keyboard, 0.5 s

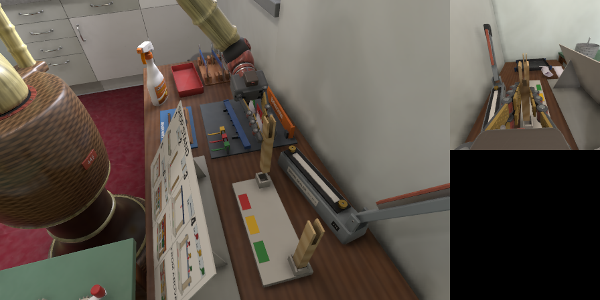R 79 414 459, 22 37 -90, -97 1 -23, 19. Base. Camera 1253, -4 71 70, 100 5 0

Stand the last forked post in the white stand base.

> a3 f9 s2 k1 e1 x19
